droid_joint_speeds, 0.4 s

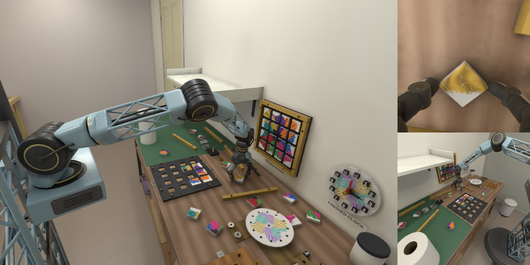R joints 24 71 36 71 -44 52 32, 880 -74 997, 0 0 -100, 98 -22 0, 71, tips 0 -48 176, 30 117 163, 0 46 178, -30 116 165. Torso joints 765. Base. Camera 120 -751 1734, 52 75 -42, 83 -56 1

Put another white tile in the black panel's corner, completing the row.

[0.07, -0.16, 0.13, 0.22, -0.08, 0.05, -0.22, 0.63, 0.000, 0.000, 0.000, 0.000, -0.023, 0.015, 0.000, 0.000, 0.000, 0.000, -0.006, 0.005, 0.002, 0.000, 0.000, 0.000]
